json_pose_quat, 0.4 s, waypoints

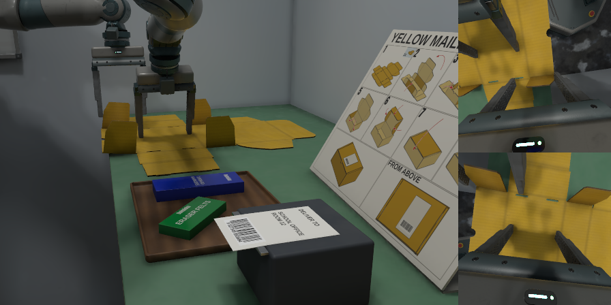R 586 251 18, 9 29 -95, 95 -30 0, 110. L 521 369 54, -3 -10 -99, -96 30 0, 100. Base. Camera 118 -777 290, 52 81 -29, 84 -54 -1
{"right": {"position": [0.586, 0.251, 0.018], "rotation": [0.092, -0.796, -0.585, -0.125], "gripper": 0.110}, "left": {"position": [0.521, 0.369, 0.054], "rotation": [0.042, 0.593, -0.804, 0.029], "gripper": 0.100}, "base": [0.000, 0.000, 0.000]}

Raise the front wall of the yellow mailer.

{"right": {"position": [0.586, 0.251, 0.004], "rotation": [0.092, -0.796, -0.585, -0.124]}, "left": {"position": [0.551, 0.361, 0.080], "rotation": [0.042, 0.593, -0.804, 0.031], "gripper": 0.097}}
